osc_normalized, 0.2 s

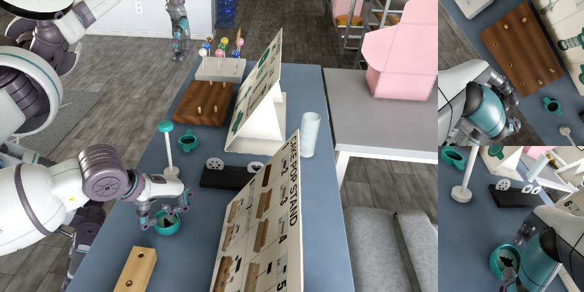R 473 -519 28, 1 -1 -100, 92 39 1, 30, tips 24 23 134, 24 93 136, 9 54 92. L 554 40 225, -29 -85 -45, -14 -42 89, 22, tips 21 -37 153, 34 -79 154, 9 -79 154. Base. Camera 512 -1084 667, 13 79 -61, 98 -17 -1

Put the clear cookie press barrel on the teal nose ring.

[0.000, 0.000, 0.050, 0.000, 0.000, 0.000, 0.49, 0.000, 0.000, 0.000, 0.000, 0.000, 0.000, 0.000, 0.000, 0.000, 0.000, 0.000, 0.000, 0.000, 0.000, 0.000, 0.64, 0.000, 0.000, 0.000, 0.000, 0.000, 0.000, 0.000, 0.000, 0.000, 0.000, 0.000, 0.000]
